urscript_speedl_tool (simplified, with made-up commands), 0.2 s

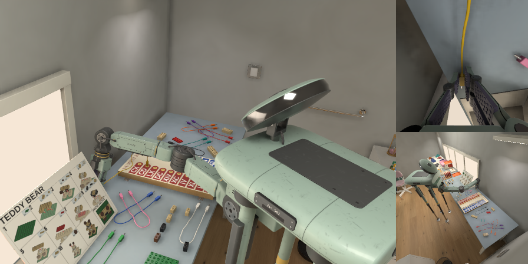R -394 945 1195, -14 97 -21, 84 1 -54, 11. Base. Camera 1749, 3 47 88, 100 -7 0

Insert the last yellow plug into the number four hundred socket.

speedl(in_tool([-0.017, 0.000, -0.064, 0.04, 0.03, -0.06]), a=5)
rq_move(254)
set_base([0.000, 0.000, 0.00])
